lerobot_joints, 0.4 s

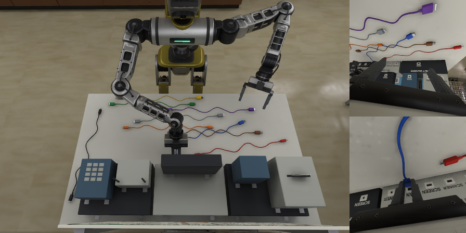R joints 75 14 -95 79 42 -67 77, 582 -24 838, 58 1 -82, -1 100 0, 17. L joints 81 116 -91 139 83 -38 -1, 337 355 963, 63 -24 -74, 41 91 6, 110. Torso joints 394. Base. Camera 861 -16 1864, -44 -2 -90, -2 100 -1
{"right_j1.pos": 75.0, "right_j2.pos": 14.3, "right_j3.pos": -95.2, "right_j4.pos": 79.1, "right_j5.pos": 42.3, "right_j6.pos": -67.0, "right_j7.pos": 76.7, "right_grip.pos": 15, "left_j1.pos": 80.5, "left_j2.pos": 116.5, "left_j3.pos": -91.2, "left_j4.pos": 139.1, "left_j5.pos": 82.9, "left_j6.pos": -38.1, "left_j7.pos": -1.4, "left_grip.pos": 100, "t1.pos": 394.0, "forward.pos": 0.0, "left.pos": 0.0, "turn_left.pos": 0.0}

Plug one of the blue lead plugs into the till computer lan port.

{"right_j1.pos": 74.8, "right_j2.pos": 13.8, "right_j3.pos": -95.1, "right_j4.pos": 77.8, "right_j5.pos": 42.3, "right_j6.pos": -66.5, "right_j7.pos": 76.3, "right_grip.pos": 0, "left_j1.pos": 80.5, "left_j2.pos": 116.4, "left_j3.pos": -91.2, "left_j4.pos": 139.1, "left_j5.pos": 83.0, "left_j6.pos": -38.0, "left_j7.pos": -1.4, "left_grip.pos": 100, "t1.pos": 394.0, "forward.pos": 0.0, "left.pos": 0.0, "turn_left.pos": 0.0}
